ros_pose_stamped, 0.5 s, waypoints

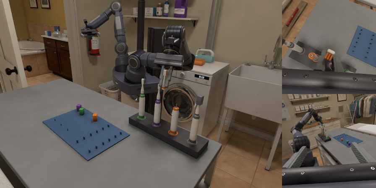R 315 -117 334, -5 100 -7, 100 5 -8, 110. L 161 757 246, 39 44 -81, 75 -66 1, 13. Base. Camera 508 1372 502, -35 -85 -40, -93 36 3
right_pose: {position: {x: 0.3153, y: -0.1168, z: 0.3342}, orientation: {x: -0.525, y: -0.509, z: -0.448, w: 0.514}}
right_gripper: {position: 0.1100}
left_pose: {position: {x: 0.1609, y: 0.7573, z: 0.2458}, orientation: {x: -0.865, y: -0.393, z: -0.284, w: 0.124}}
left_gripper: {position: 0.0132}
base: {forward: 0.0000, left: 0.0000, turn_left: 0.000}

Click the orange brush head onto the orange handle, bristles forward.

right_pose: {position: {x: 0.3153, y: -0.1167, z: 0.3343}, orientation: {x: -0.525, y: -0.509, z: -0.449, w: 0.514}}
left_pose: {position: {x: 0.1027, y: 0.7815, z: 0.2139}, orientation: {x: -0.864, y: -0.397, z: -0.281, w: 0.128}}
left_gripper: {position: 0.0001}
base: {forward: 0.0001, left: 0.0000, turn_left: 0.000}
